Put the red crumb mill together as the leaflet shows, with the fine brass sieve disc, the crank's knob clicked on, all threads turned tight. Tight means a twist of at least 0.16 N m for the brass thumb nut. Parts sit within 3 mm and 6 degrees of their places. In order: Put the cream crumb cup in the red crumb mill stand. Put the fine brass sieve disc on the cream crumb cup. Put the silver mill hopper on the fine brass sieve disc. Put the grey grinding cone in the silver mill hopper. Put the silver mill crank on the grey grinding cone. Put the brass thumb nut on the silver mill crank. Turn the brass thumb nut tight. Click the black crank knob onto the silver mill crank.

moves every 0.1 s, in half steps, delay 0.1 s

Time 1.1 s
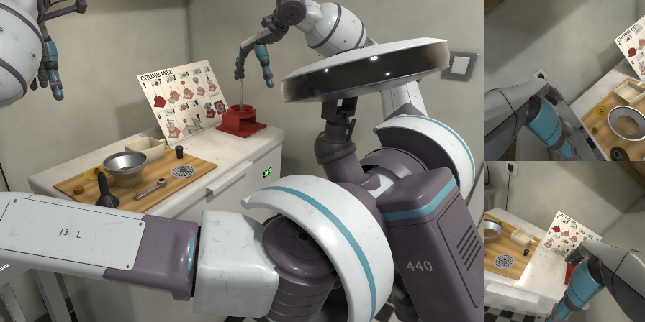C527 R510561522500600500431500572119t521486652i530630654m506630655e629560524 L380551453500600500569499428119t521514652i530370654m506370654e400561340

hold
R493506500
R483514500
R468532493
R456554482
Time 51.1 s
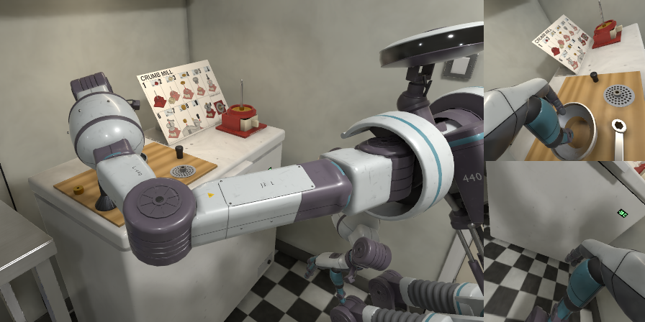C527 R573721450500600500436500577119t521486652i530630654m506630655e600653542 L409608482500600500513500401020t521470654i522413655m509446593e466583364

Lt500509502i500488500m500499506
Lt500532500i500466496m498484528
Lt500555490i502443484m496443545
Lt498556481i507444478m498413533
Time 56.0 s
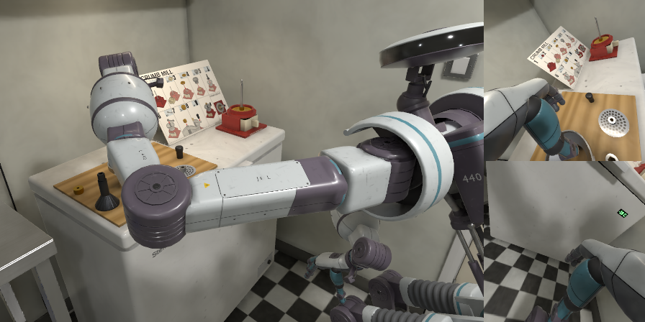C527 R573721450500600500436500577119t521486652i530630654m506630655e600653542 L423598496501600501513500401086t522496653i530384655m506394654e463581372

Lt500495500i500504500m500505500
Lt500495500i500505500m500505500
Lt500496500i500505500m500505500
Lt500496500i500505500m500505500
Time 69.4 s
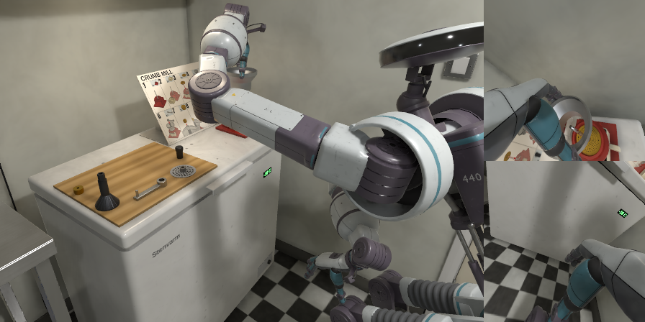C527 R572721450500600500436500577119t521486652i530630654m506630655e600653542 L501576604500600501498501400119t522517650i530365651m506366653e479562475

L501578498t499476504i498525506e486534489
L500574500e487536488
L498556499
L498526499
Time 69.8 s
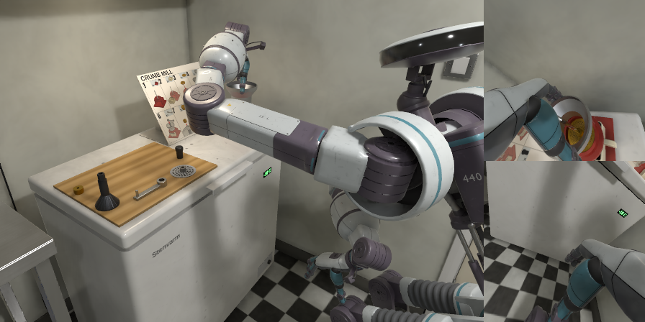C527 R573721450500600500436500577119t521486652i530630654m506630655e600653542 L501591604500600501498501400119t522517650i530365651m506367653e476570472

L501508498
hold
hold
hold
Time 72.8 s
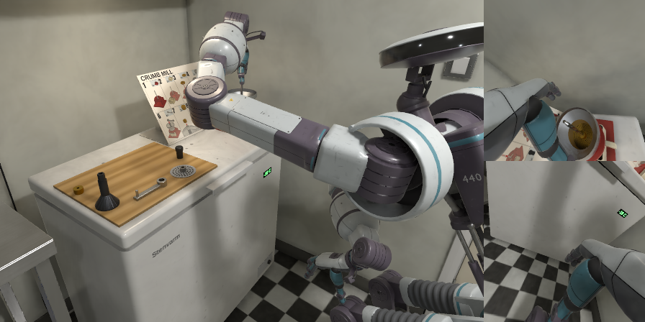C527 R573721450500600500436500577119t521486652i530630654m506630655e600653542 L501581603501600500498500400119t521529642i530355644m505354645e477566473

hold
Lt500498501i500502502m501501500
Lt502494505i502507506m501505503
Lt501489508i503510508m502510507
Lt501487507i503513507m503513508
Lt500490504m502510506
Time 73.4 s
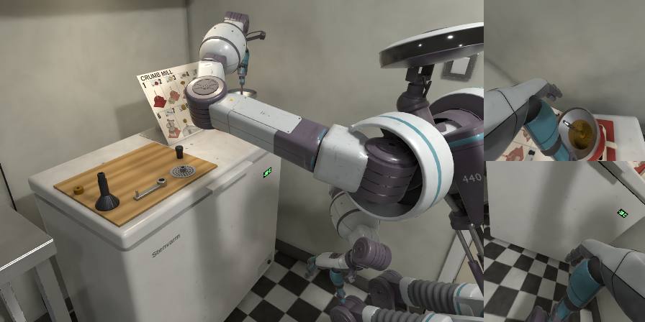C527 R573721450500600500436500577119t521486652i530630654m506630655e600653542 L501581603501600500498500400119t522524647i532361649m507359648e477566473

Lt499495502
Lt499498501
hold
L500498500t500494501i500506501m500502500
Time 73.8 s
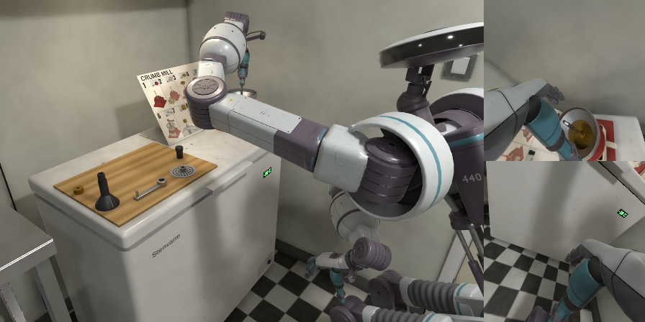C527 R573721450500600500436500577119t521486652i530630654m506630655e600653542 L501581603501600500498500400119t521514652i534370653m509369654e477566473

L498488499t500491501i500509501m500505500
L495476494t500489501i500511501m500508500
L483466472500496500500t500489500i500510500m500510500
L467462448500494500500t500489500i500510500m500511500e477480458
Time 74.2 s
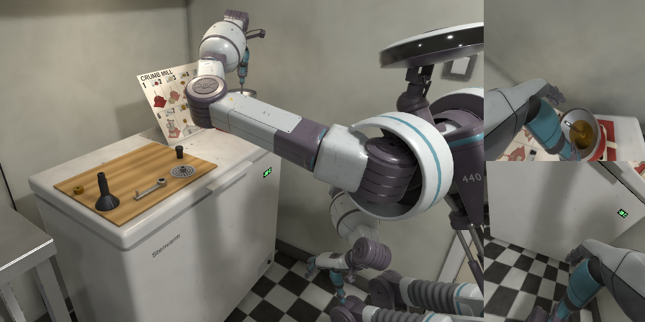C527 R573721450500600500436500577119t521486652i530630654m506630655e600653542 L501578603501600500498500400107t521505653i533380654m509374654e477565473

L449468425500492500500t500490500i500510500m500511500e462486430
L441478411500490500500t500490500i500510500m500511500e458496422
L438494406498488499500t500489500i500510500m500510500e458508416
L439494407498488499500t500489500i500511500m500510500e462506414
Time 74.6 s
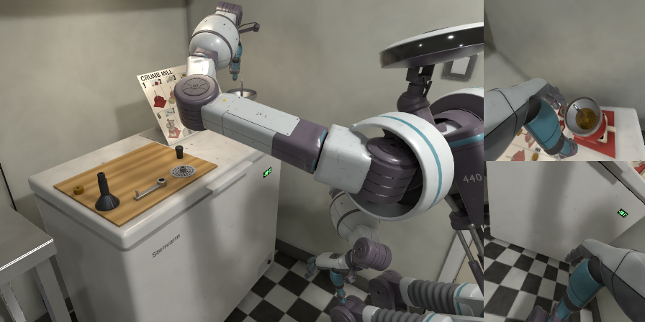C527 R573721450500600500436500577119t521486652i530630654m506630655e600653542 L491572588500600500504500400080t521491653i533393654m509389654e470563460

L439504407498488499500t500490500i500511500m500511500e464512408
L439502407500486500500t500491500i500511500m500511500e468512409
L438504406499486502500t500491500i500505500m501511500e474508408
L438506406497484500500t500493500i500505500m501510500e478508409
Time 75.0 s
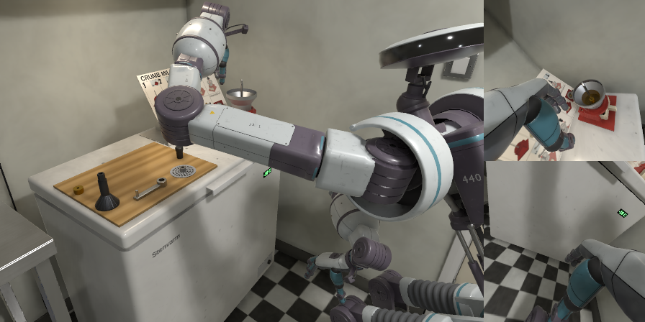C527 R572721450500600500436500577119t521486652i530630654m506630655e600654542 L479572569500600501513501401053t521478653i533407654m509403654e463565441

L439508407498484499500t500498500i500504500m500505500e481512411
Re500504500 L439514407498484499500t500498500m500503500e485516409
L438512409498484499500t500496499m500502499e490512410
L439508407500484500500t500501500m500501500
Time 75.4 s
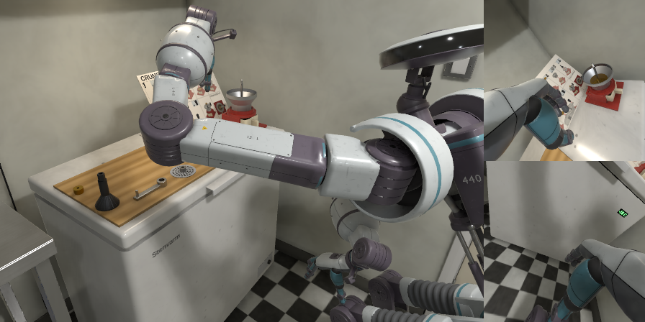C527 R573721450500600500436500577119t521486652i530630654m506630655e600654542 L466574549500600500525500403040t521473653i533413654m509412654e459568421

L440518406497482500500t500499500m500501500
L439516407498482499500t500494499i500503499m500503499
L440516410498482499500t500499500i501500500m500500501e504508414
L438516409500482500500m500499501
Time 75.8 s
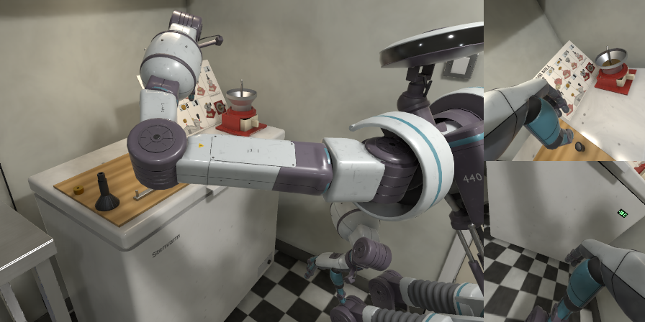C527 R573721450500600500436500577119t521486652i530630654m506630655e600653542 L453577529500600501537500407036t521470653i533414654m509414654e458571401

L441516409499484502500t500503501i500498501
L441518409497484500500
L440520410498482499500
L438520409500482500500
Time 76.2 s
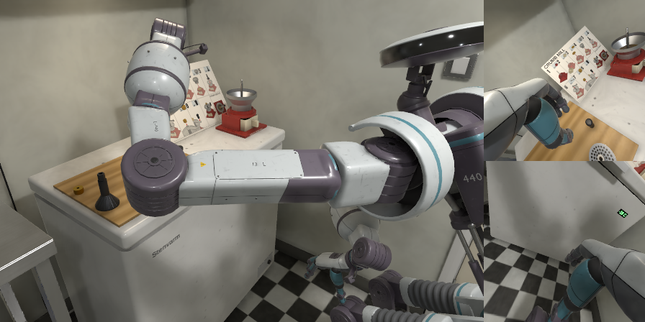C527 R573721450500600500436500577119t521486652i530630654m506630655e600653542 L441580509500600500548500412038t521471653i534413655m509413655e460574383

L439520407500484500500
L441522409500484500500
L441522409500484500500
L440524410497486500500
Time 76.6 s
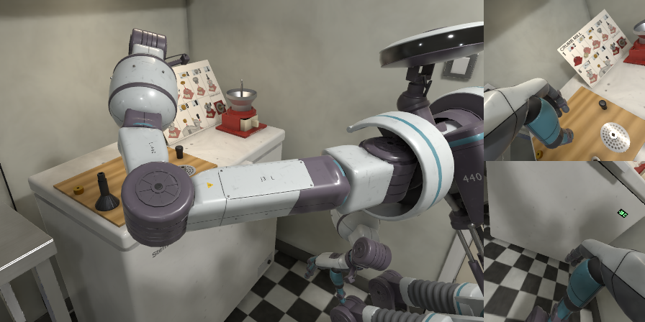C527 R573721450500600500436500577119t521486652i530630654m506630655e600653542 L428585490500600501559501419038t521471653i534413655m509413655e465577366

L440526410497488500500
L441530411500488500500
L442530410500488500500
L444532411500488500500
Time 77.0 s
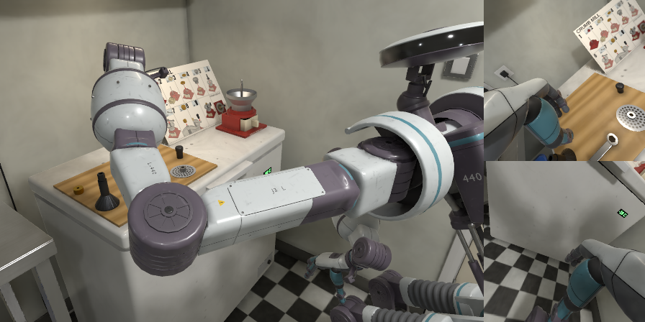C527 R573721450500600500436500577119t521486652i530630654m506630655e600653542 L415590470500600500566500425038t521471653i534413655m509413655e471579352

L447536421500490500500
L454540431499492502500e524506458
L469536455e516508472
L486530479500498500500e509506484
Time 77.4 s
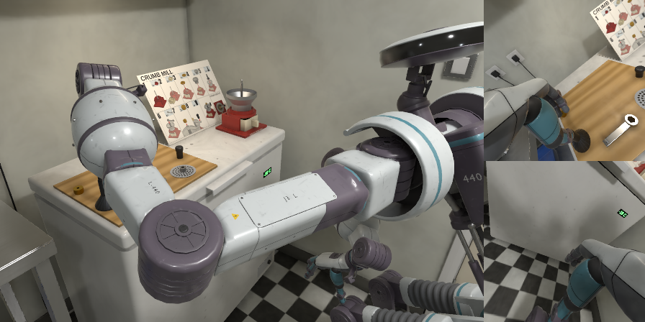C527 R573721450500600500436500577119t521486652i530630654m506630655e600653542 L404598453500600500572500430038t521471653i534413655m509413655e478579341

L496516495500498500500e505502494
hold
hold
L500500500
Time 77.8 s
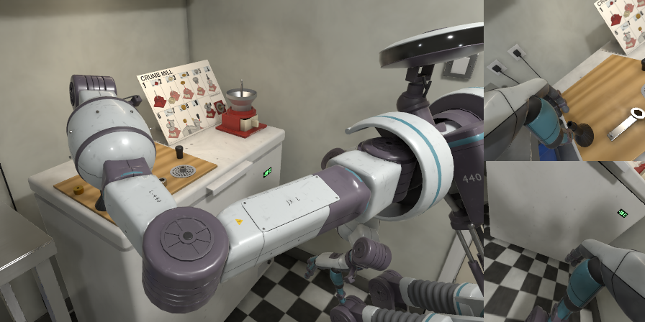C527 R573721450500600500436500577119t521486652i530630654m506630655e600653542 L402602450500600500573500431038t521471653i534413655m509413655e479580339

L500502500
L500508500
L500516503
L500528503
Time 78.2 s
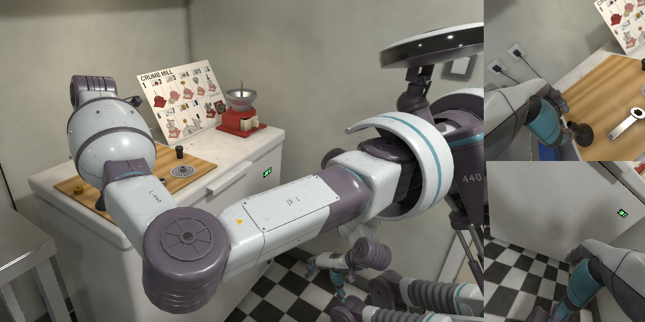C527 R573721450500600500436500577119t521486652i530630654m506630655e600653542 L402603450500600500573500431038t521471653i534413655m509413655e479580339

L502540501
L500548500502500501500
L500546500
L500534500
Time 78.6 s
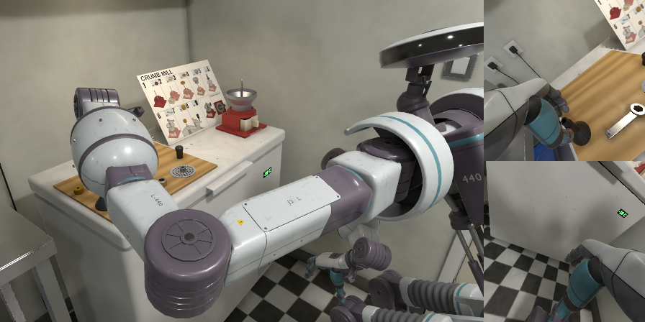C527 R573721450500600500436500577119t521486652i530630654m506630655e600653542 L403610451500600500573500431038t521471653i534413655m509413655e481580338

L501524498
L500514500
L500504500
hold
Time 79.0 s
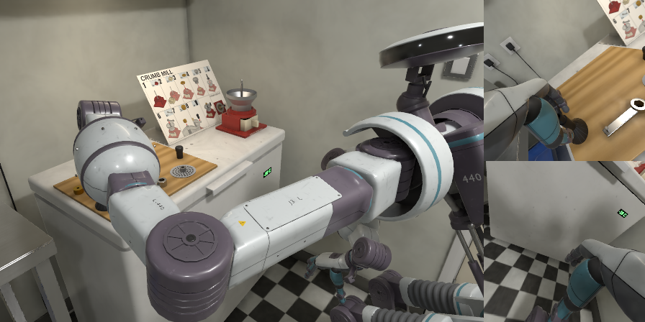C527 R573721450500600500436500577119t521486652i530630654m506630655e600653542 L403616450499600501573501431038t521471653i534413655m509413655e482580336

hold
Lt500498500i500502500m500502500
Lt500494500i500506500m500506500
Li500506500
Lt500495500i500506500m500506500
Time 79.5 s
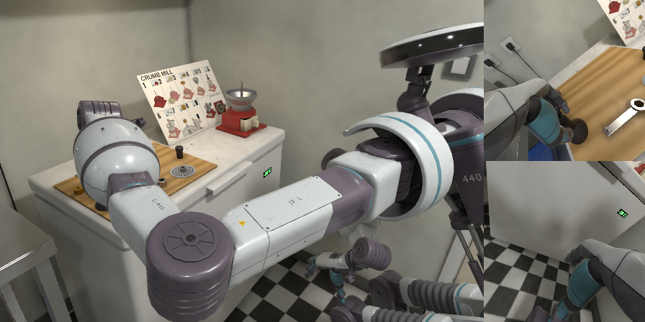C527 R573721450500600500436500577119t521486652i530630654m506630655e600653542 L403616450499600501573501431030t521467653i534416655m509417655e482580336

Lt500496500i500506500m500506500
Lt500496500i500506500m500506500
Lt500496500i500506500m500506500
Lt500495500i500506500m500501500
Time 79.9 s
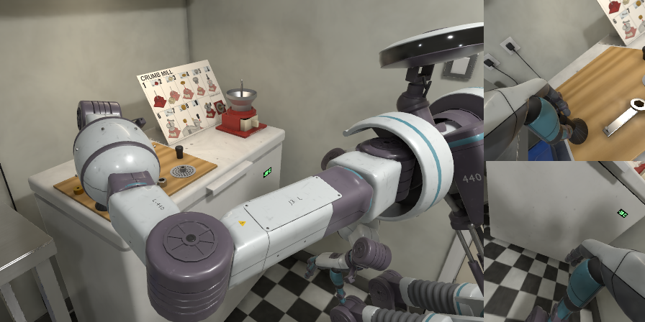C527 R573721450500600500436500577119t521486652i530630654m506630655e600653542 L403616450499600501573501431018t522462654i534424655m509423655e482580336

Lt500500499m500500499
Lt501489497i499505498m499507497
Lt502480494i498509496m499512495
Lt502478493i498510496m499512495
Lt502477492i498510496m499512495
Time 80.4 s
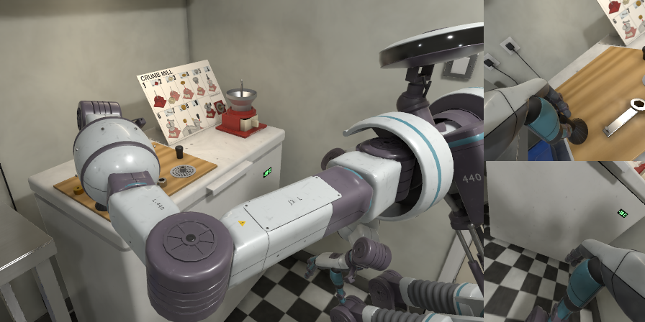C527 R572721450500600500436500577119t521486652i530630654m506630655e600653542 L403616451499600501573501431014t521461653i534427655m509425654e482580336

Lt503475491i498512495m499513494
Lt503472490i497513495m499515494
Lt503471489i497514495m499515493
L500496500t503474491i497513496m500514494
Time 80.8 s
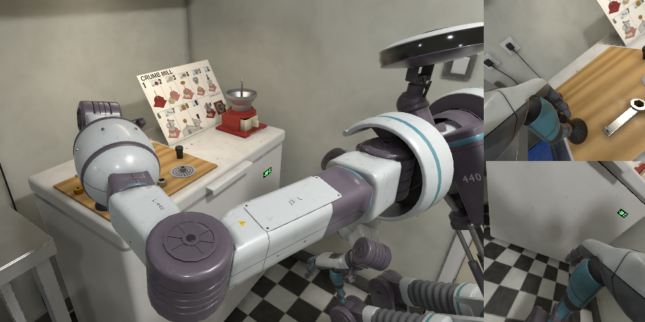C527 R572721450500600500436500577119t521486652i530630654m506630655e600653542 L403616451499600501573501431013t522459653i534428654m508425655e482580336

L500494500t503473490i498513495
L500490500t503472489i498514494m500515493
L500478500t502472489
L503468502i497513495
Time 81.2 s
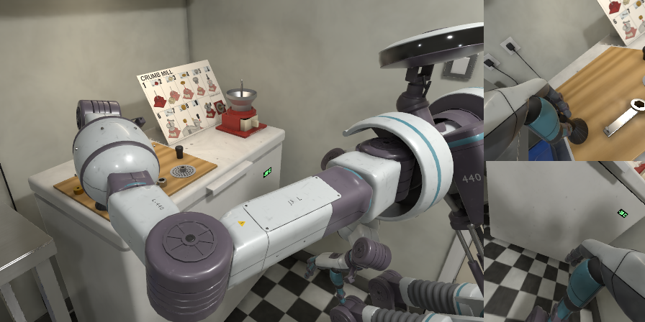C527 R572721450500600500436500577119t521486652i530630654m506630655e600653542 L402615450500600501573501431012t523459653i535428654m509425655e481580337

L516452522500502500500
L531440545500506500500
L546440569500512500500
L554446582500514500500
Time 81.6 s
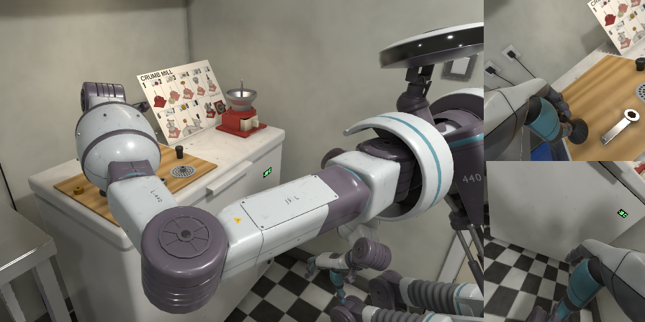C527 R572721450500600500436500577119t521486652i530630654m506630655e600653542 L407605457499600501571501429012t523459653i535428654m509425655e479580340

L559452589500516500500
L559454589498516499500
L559456589498518499500e464494568
Re501498498 L558456590500520500500e467488568
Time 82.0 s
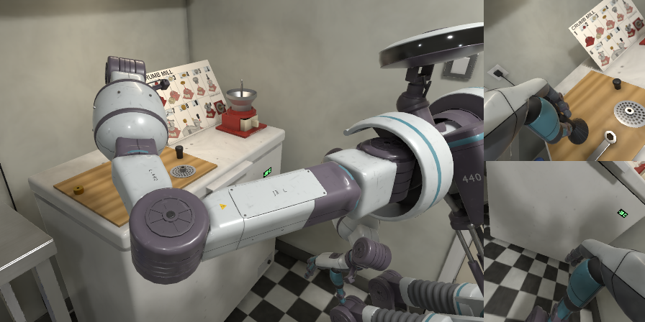C527 R572721450500600500436500577119t521486652i530630654m506630655e600653542 L419596475500600500562500421012t523459653i535428654m509425655e472580351

L559458591500520500500e466486569
L560458590500520500500e471486573
L560460590500522500500
L559460591501524498500
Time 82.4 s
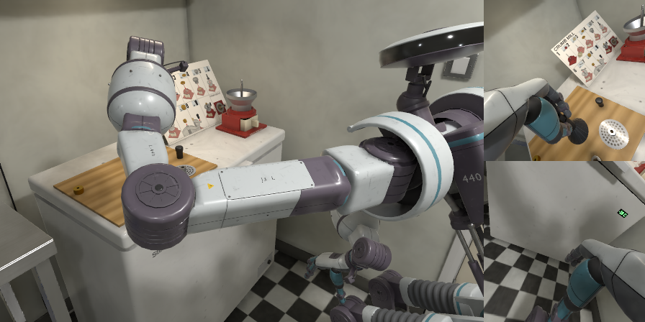C527 R572721450500600500436500577119t521486652i530630654m506630654e600653542 L431587495500600500549500413012t523459653i535428654m509425655e465577367

L559464591501524498500
L559464591500524500500e480480584
L560464590500524500500
L562462591502524501500
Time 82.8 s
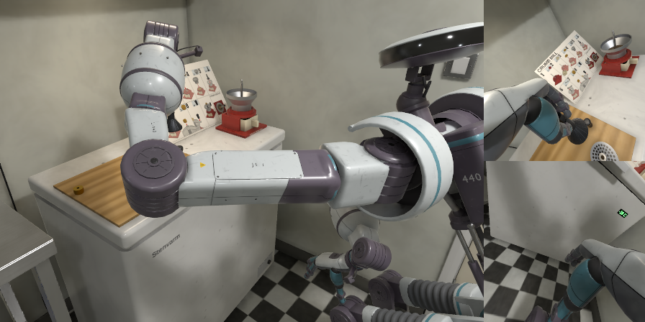C527 R572721450500600500436500577119t521486652i530630654m506630655e600653542 L443580514500600500533500406012t523459653i535428654m509425655e460574385

L562464591502524501500
L562466591500524500500t500472489e495476594
L559466591501524498500e500476590
L559464591503524500500e504478595
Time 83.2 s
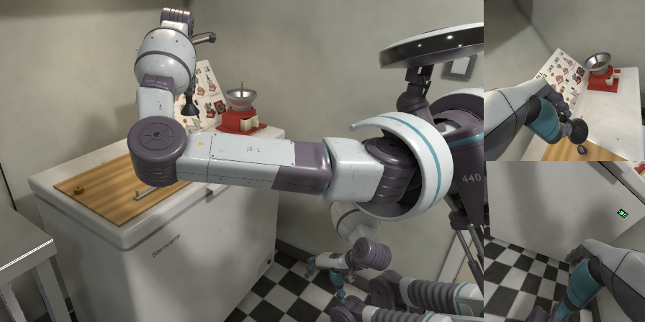C527 R572721450500600500436500577119t521486652i530630654m506630655e600653542 L456573534500600500516500401012t523459653i535428654m509425655e458570404

L562468591502524501500e507480598
L562468591502524501500e512480598
L561468593500522500500e521480603
L561468593500522500500e525478601
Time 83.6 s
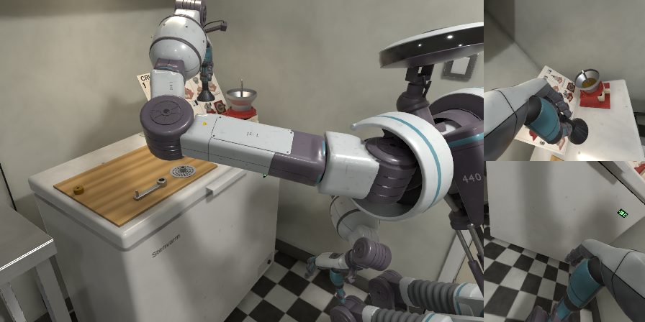C527 R572721450500600500436500577119t521486652i530630654m506630655e600653542 L469567554500600500498500400012t522459653i535428654m509425655e459565425

Re500498500 L562470591502522501500e529474599
L562472591502520501500e534474598
L561474593502518501500e540476600
Re498502499 L562474594502518501500e546476599
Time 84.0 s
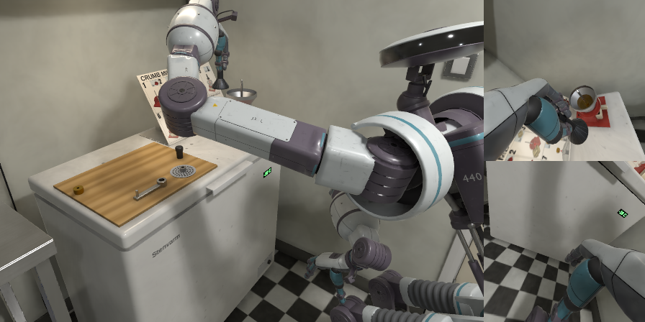C527 R572721450500600500436500577119t521486652i530630654m506630654e600653542 L481561574500600500483500402012t522459653i535428654m509425655e466560447

Re499502502 L564478592500516500500e553476597
L564478592502514501500e557476595
L559486589502512501500e558480586
L553494579502510501500e555486573
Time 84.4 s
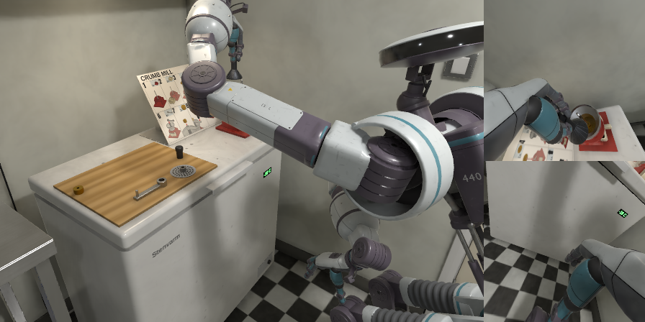C527 R572721450500600500436500577119t521486652i530630654m506630655e600653542 L494557594500600500471500404012t522459653i535428654m509425655e477555468

L535508553502506501500e536498549
L515514526502504501500e514504518
L502512504
hold
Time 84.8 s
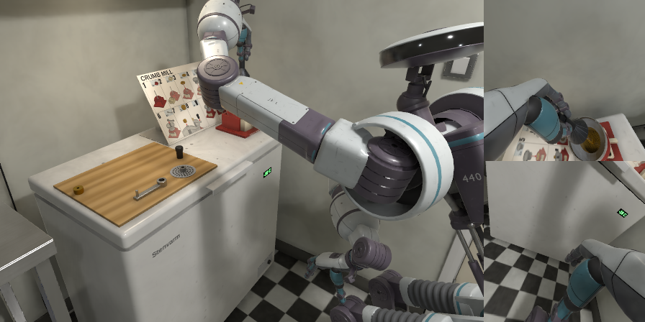C527 R573721450500600500436500577119t521486652i530630654m506630655e600653542 L501559604500600499466499406012t522459653i535428654m509425655e485554480

L500496497
hold
hold
hold
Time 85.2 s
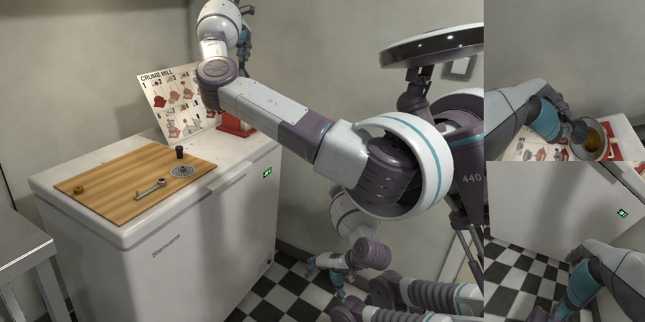C527 R573721450500600500436500577119t521486652i530630654m506630655e600653542 L501559604500600500466500406012t522459653i535428654m509425655e484554480

L501498498503498500500
L502498497504498501500
L502502497506498502500
L502506497
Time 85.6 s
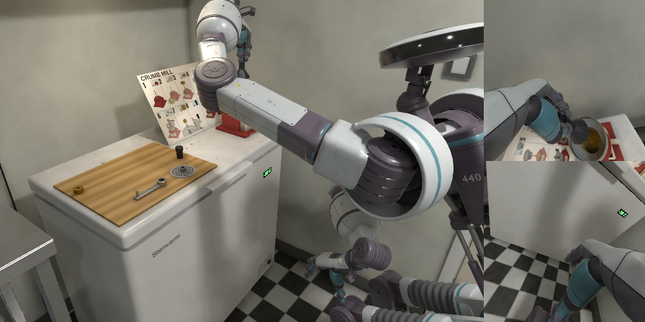C527 R572721450500600500436500577119t521486652i530630654m506630655e600653542 L501560604499600502467502405012t522459653i535428654m509425655e483555479

L501510498
L500512500
L500518500
L501522498
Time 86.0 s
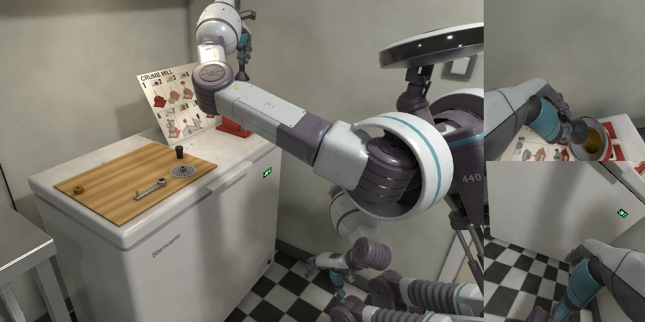C527 R572721450500600500436500577119t521486652i530630654m506630655e600653542 L501563604499600503468503405012t522459653i535428654m509425655e482557477

L501532498
L501542498
L500554500
L500562500e485532486
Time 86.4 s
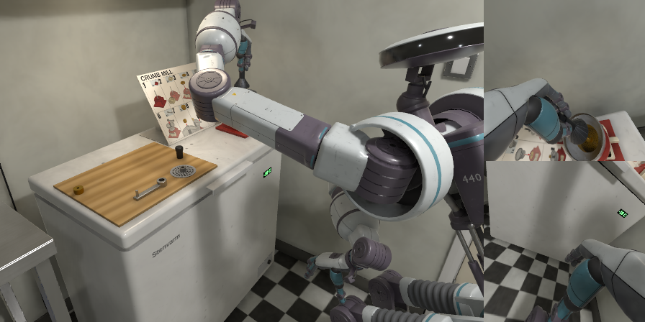C527 R573721450500600500436500577119t521486652i530630654m506630655e600653542 L501571603499600503468503405012t522459653i535428654m509425655e480561476

L500566500e485534484
L500564500e486534485
L500560500e488534486
L500548500
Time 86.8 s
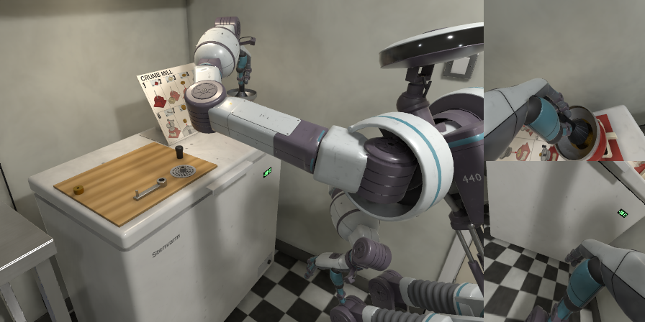C527 R572721450500600500436500577119t521486652i530630654m506630655e600653542 L501585603499600503468503405012t522459653i535428654m509425655e477569473

L503534500
L501520498
L501508498
hold
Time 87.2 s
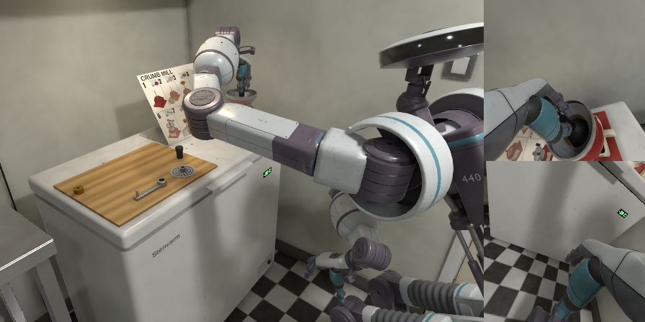C527 R572721450500600500436500577119t521486652i530630654m506630655e600653542 L501592603499600503468503405012t522459653i535428654m509425655e475573472

hold
Lt500486496i498507498m500508497
Lt501500500i500501500m500501500
L500496500t500501500i500499500m500499500
hold
L500496500t500500499i500499499m500499499
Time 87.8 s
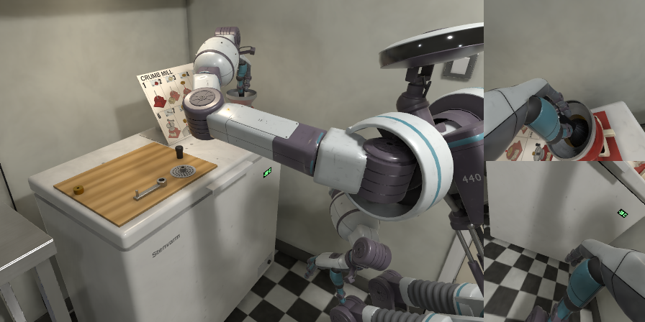C527 R572721450500600500436500577119t521486652i530630654m506630655e600653542 L501592603499600503468503405016t522462653i535427655m509423655e475574472

L500494500
L500486500t500504500i500495500m500496500
L500474500t499508500i500488500m500492499
L500458500t499511501i499487501m500489500
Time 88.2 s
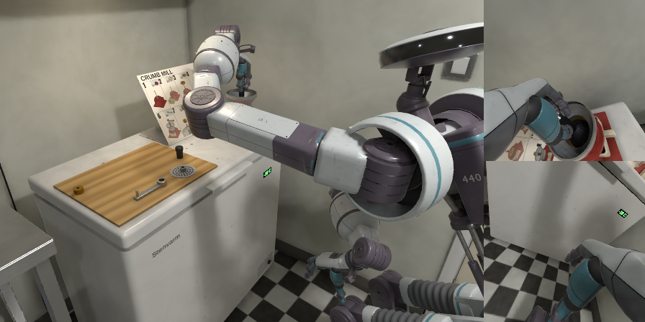C527 R573721450500600500436500577119t521486652i530630654m506630655e600653542 L501590603499600503468503405022t522464653i535423654m509420655e476573472

L500442500t500509501i499489501m500491500
L501430496500504500500t500505500e511460508
L496422489500510500500e510456503
L484416468500516500500
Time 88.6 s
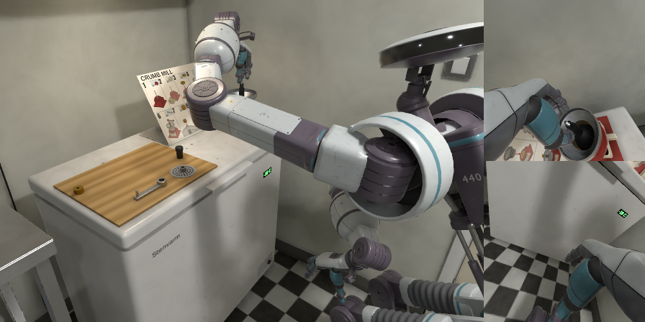C527 R572721450500600500436500577119t521486652i530630654m506630655e600653542 L501577603499600503466503406044t521474653i534410655m509410655e478567474

L471420446500522500500
L457436423500528500500
L450462410499530502500e471494451
L447488403497532500500e468510446
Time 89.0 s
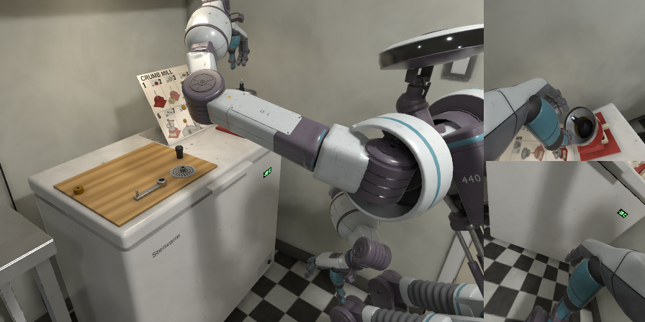C527 R573721450500600500436500577119t521486652i530630654m506630655e600654542 L494562590499600504450503413044t521474653i534410655m509409655e476561470

Re503494500 L447502401498534499500e467518443
L447516401497538498500e468524446
L446528402496538499500
L449526407496538499500
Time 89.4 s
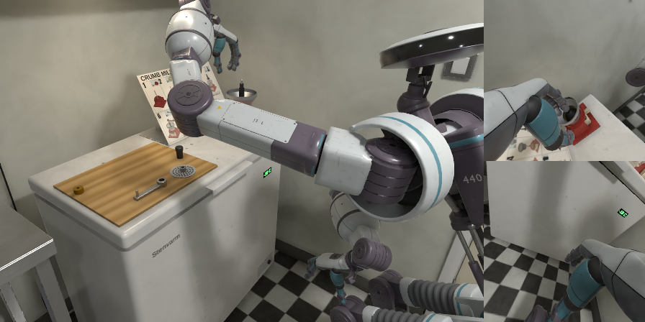C527 R573721450500600500436500577119t521486652i530630654m506630655e600654542 L484563569500600504430503429044t521474653i534410655m509409655e469565458

L452530410497540500500
L456534412497540500500e481522461
L454536414496540499500e484518461
L455540417494538501500
